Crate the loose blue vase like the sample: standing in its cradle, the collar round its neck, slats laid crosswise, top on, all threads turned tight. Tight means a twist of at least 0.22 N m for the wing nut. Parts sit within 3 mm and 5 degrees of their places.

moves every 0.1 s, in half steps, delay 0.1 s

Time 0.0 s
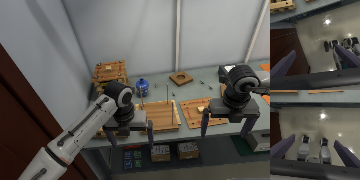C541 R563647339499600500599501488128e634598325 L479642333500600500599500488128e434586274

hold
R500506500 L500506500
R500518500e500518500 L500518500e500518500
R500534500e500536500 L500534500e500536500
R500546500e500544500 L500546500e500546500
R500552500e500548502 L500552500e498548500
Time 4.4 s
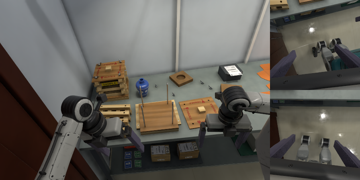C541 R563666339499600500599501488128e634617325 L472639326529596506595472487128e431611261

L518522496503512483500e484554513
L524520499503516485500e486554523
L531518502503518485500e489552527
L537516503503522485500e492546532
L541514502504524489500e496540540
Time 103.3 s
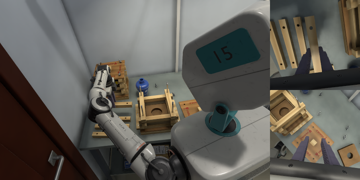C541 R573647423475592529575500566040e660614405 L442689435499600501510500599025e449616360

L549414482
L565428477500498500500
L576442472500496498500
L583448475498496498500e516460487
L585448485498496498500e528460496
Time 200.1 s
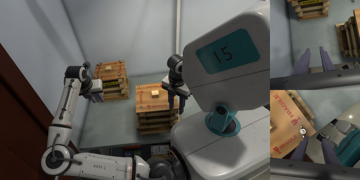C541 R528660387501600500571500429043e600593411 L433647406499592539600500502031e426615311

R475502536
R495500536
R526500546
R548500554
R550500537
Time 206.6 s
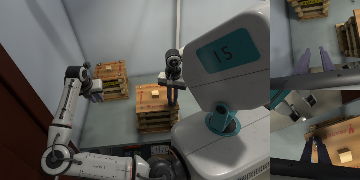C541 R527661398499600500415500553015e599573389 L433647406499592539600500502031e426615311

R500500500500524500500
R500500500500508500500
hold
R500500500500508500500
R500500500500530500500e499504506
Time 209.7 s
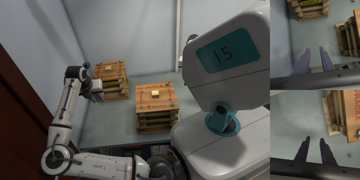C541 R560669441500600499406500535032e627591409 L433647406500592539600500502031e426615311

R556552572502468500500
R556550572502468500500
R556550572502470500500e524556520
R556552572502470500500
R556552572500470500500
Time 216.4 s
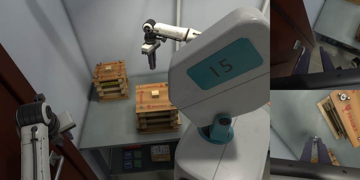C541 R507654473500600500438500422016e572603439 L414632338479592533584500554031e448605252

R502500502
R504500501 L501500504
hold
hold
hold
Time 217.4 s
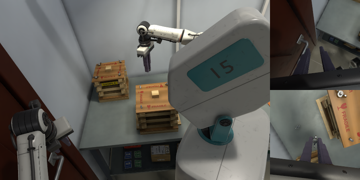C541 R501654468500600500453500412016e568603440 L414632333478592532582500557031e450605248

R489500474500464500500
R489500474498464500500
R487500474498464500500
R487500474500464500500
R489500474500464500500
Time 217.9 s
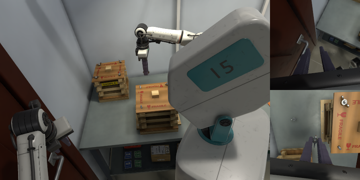C541 R497654461500600500486499401016e567603440 L414632333478592532582500557031e450605248

R489500474500464500500
R489500474500466500500
R489500474500466500500
R489500474500464500500
R487500476500464500500e491494494
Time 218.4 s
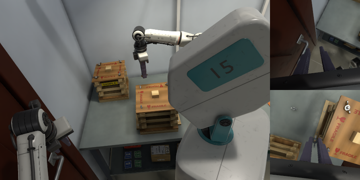C541 R494654454500600500521500402016e566604439 L414632333478592532582500557031e450605248

R487502474500464498500
R489500474500464500500
R489500474498464500500
R489500476498466500500
R487500476500466500500
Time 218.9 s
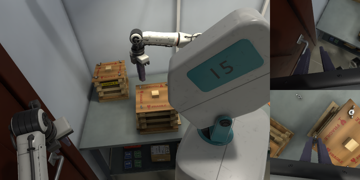C541 R491654446500600500553500415016e563603438 L414632333478592532582500557031e450605248

R490500480500472500500
R493500485500480500500
R496500493500490500500
hold
R500500500500500500500
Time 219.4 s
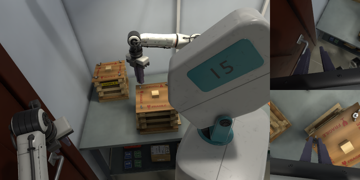C541 R488654442500600500571500430016e561603438 L414632333478592532582500557031e450605248

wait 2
R499500494
R495500487
R492500481500502500500
R492502483
R496506489
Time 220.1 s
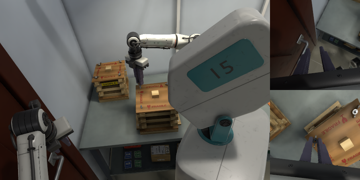C541 R487654439500600500571500429016e560603437 L414632333478592532582500557031e450605248

R499510496
R500514500
R500516500
R500514500
R500516500
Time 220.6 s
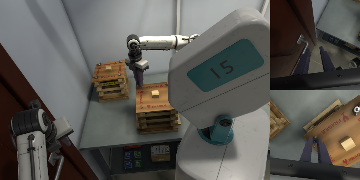C541 R487657438500600500570500429016e560604437 L414632333478592532582500557031e450605248

R500520500
R500524500
R500510500
hold
hold
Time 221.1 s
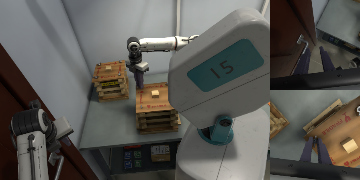C541 R487660438500600500570500429016e561605438 L414632333478592532582500557031e450605248

hold
R500502498500500500528
hold
hold
hold
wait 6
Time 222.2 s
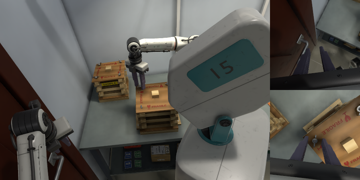C541 R487660438500600500570500429044e560605438 L414632333478592532582500557031e450605248

R491498498
R475496489
R467496486
R466498493e468492482
R467500507
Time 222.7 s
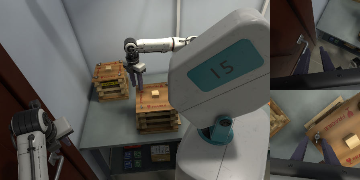C541 R482659436500600500570500429044e556605436 L414632333478592532582500557031e450605248

R464500526
R470502535
R485500536
R510500539
R539500551
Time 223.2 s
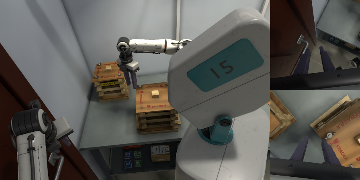C541 R475660441501600500570499429044e548606432 L414632333478592532582500557031e450605248

R552500546
R546500523
R536500495
R538500474
R532500465
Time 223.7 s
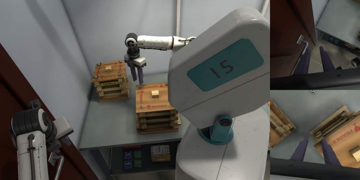C541 R485660450500600500570500429043e558606438 L414632333478592532582500557031e450605248

R518500466
R488500460
R459500447e461486479
R448500454
R456500476
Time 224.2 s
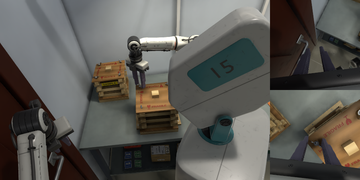C541 R486660439500600500570500429044e559604438 L414632333478592532582500557031e450605248

R464502505
R463502528
R469500537
R485500536
R512500538
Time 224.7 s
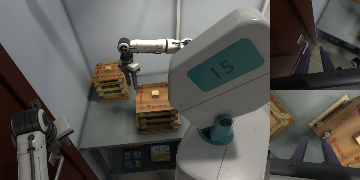C541 R475660440501600500570499429044e548605433 L414632333478592532582500557031e450605248

R541500551
R552502546
R546500525
R538500494
R537500472
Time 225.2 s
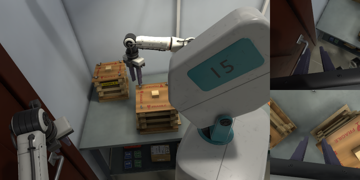C541 R483660450500600500570500429044e556607437 L414632333478592532582500557031e450605248

R529500463
R516500466
R490500461
R461500449e461486479
R448500454
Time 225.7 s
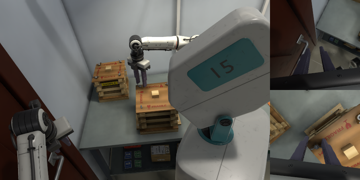C541 R488660442500600500570500429044e562606439 L414632333478592532582500557031e450605248

R454500475
R464502505
R465502528
R471500537
R485500536
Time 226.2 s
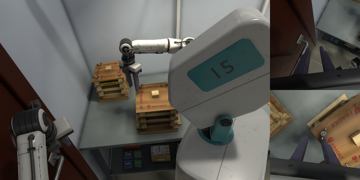C541 R477660438501600500570499429044e550605433 L414632333478592532582500557031e450605248

R510500539
R539500551
R552500546
R546500523
R536500495
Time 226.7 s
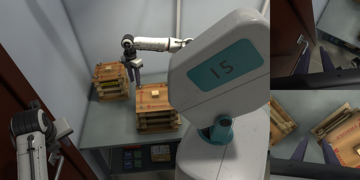C541 R481660450500600500570500429044e554607436 L414632333478592532582500557031e450605248

R538500474
R531500463
R517500464
R488500462e492490491
R459500449e463486479
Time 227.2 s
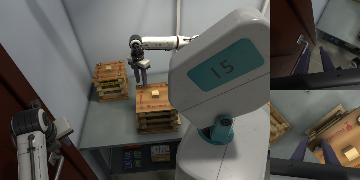C541 R489660444500600501570501429043e563606440 L414632333478592532582500557031e450605248

R448500454
R456502476
R464502505
R463500528
R469500537
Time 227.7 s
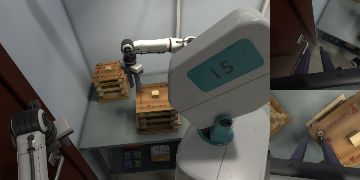C541 R479660436501600500570499429044e552604434 L414632333478592532582500557031e450605248

R485500536
R512500538
R541500551
R554502546
R546500525
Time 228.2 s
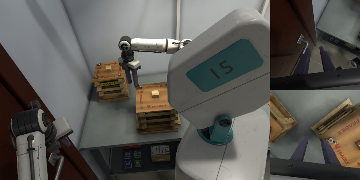C541 R478660447500600500570500429044e551606435 L414632333478592532582500557031e450605248

R536500495
R535500472
R531500463
R517500464
R494500469
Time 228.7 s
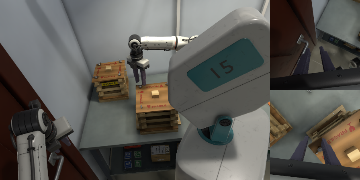C541 R489660446500600500570500429044e563606440 L414632333478592532582500557031e450605248

R473500469e475490487
R471500477
R482500489
hold
hold
